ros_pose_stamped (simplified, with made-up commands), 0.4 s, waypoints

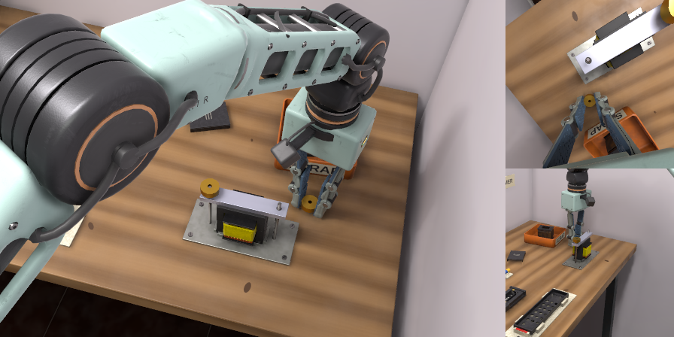R 618 -198 23, -1 0 -100, 7 100 0, 22. Camera 117 -292 727, 57 21 -79, 41 -91 6
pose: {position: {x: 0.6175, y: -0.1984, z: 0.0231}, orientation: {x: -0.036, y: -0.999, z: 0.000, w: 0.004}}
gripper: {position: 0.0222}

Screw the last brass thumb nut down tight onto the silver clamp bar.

pose: {position: {x: 0.6127, y: -0.1968, z: 0.1189}, orientation: {x: 0.054, y: -0.999, z: 0.001, w: 0.001}}
gripper: {position: 0.0166}
